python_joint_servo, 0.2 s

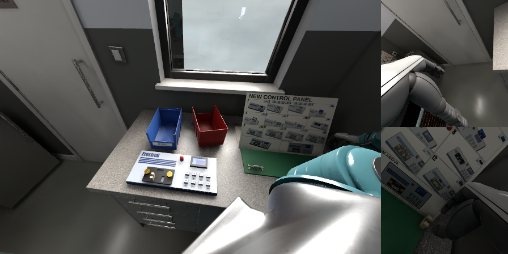R joints 108 131 -113 58 108 -42 -33, 12 -817 76, 0 0 -100, 66 -75 0, 17, tips 15 24 124, 15 70 126, 7 43 74. L joints 72 65 -31 124 74 -104 45, 419 320 352, 0 0 -100, -100 0 0, 96, tips 15 12 123, 21 -106 124, 4 -106 125. Torso joints 412. Base. Head -37 41. Camera 104 -51 566, 60 -45 -66, -60 -80 0
right.servo_j([1.889, 2.286, -1.976, 1.008, 1.881, -0.728, -0.578])
right.gripper.move(0.017)
right.move_thumb(0.015, 0.024, 0.124)
right.move_index(0.015, 0.070, 0.126)
right.move_middle(0.007, 0.043, 0.074)
left.servo_j([1.250, 1.138, -0.544, 2.162, 1.286, -1.809, 0.785])
left.gripper.move(0.096)
left.move_thumb(0.015, 0.012, 0.123)
left.move_index(0.021, -0.106, 0.124)
left.move_middle(0.004, -0.106, 0.125)
torso.move(0.412)
base.move(0.000, 0.000, 0.000)
head.move(-0.643, 0.719)

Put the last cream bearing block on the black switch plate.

right.servo_j([1.903, 2.287, -2.001, 1.019, 1.872, -0.707, -0.566])
right.move_thumb(0.015, 0.025, 0.124)
right.move_index(0.015, 0.069, 0.126)
left.servo_j([1.251, 1.137, -0.545, 2.162, 1.286, -1.810, 0.785])
